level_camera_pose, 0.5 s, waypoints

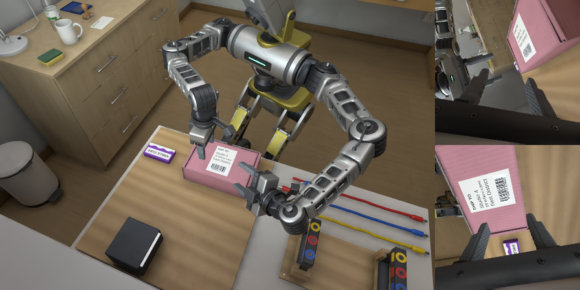R -40 689 539, 1 100 0, -35 1 -93, 60. L 62 686 432, -53 34 77, -18 85 -50, 60. Base. Camera 1595, -1 78 62, 100 1 0
R490672385501600500465501407060 L516671358447534577482585450060 B500500500

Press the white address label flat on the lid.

done
